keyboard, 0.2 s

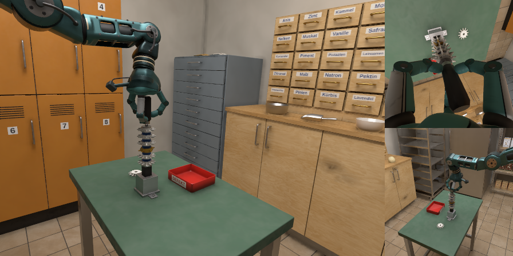R -135 145 712, 2 96 29, 5 -29 96, 24, tips 0 -22 135, 17 10 134, -17 10 133. Base. Camera 391, 1 23 97, 100 -4 0

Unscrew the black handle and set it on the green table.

> a2 s1 q25 x15
